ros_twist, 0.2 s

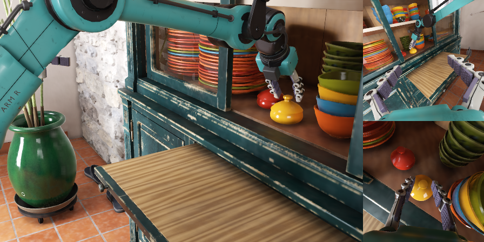R 860 10 192, 62 26 -74, 39 -92 0, 46. L 336 253 274, 77 -63 -7, -64 -77 -1, 116. Camera 130 -671 457, 48 81 -34, 86 -51 0

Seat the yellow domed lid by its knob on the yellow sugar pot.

right_twist: {linear: {x: -0.004, y: -0.003, z: 0.005}, angular: {x: 0.00, y: 0.00, z: 0.00}}
right_gripper: {position: 0.048}
left_twist: {linear: {x: 0.000, y: 0.000, z: 0.000}, angular: {x: 0.00, y: 0.00, z: 0.00}}
left_gripper: {position: 0.116}
